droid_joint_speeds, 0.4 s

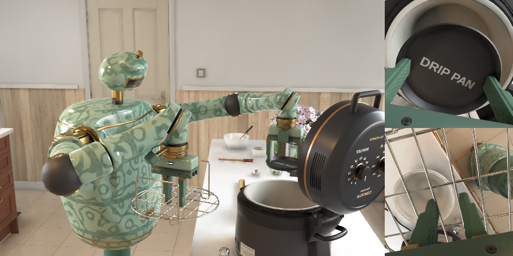R joints 101 57 -76 116 155 -137 22, 381 -265 358, 0 -1 -100, -100 -1 0, 28. L joints 103 35 -88 73 140 -124 -7, 542 243 340, 1 0 -100, 100 1 1, 97. Torso joints 470. Base. Camera 862 -1181 792, -41 88 -23, 90 43 0

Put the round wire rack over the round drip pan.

[0.00, 0.00, 0.00, -0.01, 0.00, 0.00, -0.01, 1.00, -0.08, -0.05, 0.02, -0.03, -0.10, 0.08, -0.03, 0.09, 0.000, 0.000, 0.000, 0.000]
